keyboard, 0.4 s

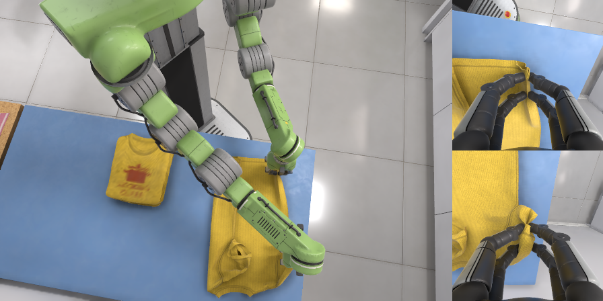R 208 1138 2, 5 100 0, 100 -5 -6, 0, tips 18 -10 147, 18 6 148, -18 6 147, -18 -9 147. L 174 1160 300, 3 100 0, 100 -3 -6, 0, tips 19 5 148, 18 -10 146, -18 -8 147, -18 8 148. Base. Camera 2000, -1 95 30, 100 1 0

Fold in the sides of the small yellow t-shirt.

R> a37 r19 s1 l5 x1 L> a16 r10 w1 l3
